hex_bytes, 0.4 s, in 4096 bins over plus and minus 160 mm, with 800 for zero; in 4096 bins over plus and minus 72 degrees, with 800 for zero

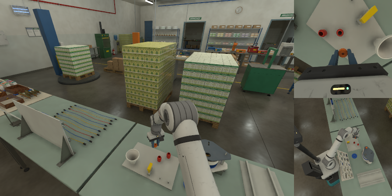R 59 716 621, 0 100 0, -91 0 -41, 28. Base. Camera 838, 0 48 88, 100 0 0

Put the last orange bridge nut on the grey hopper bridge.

AC744B6C67FE805697FF2800800800
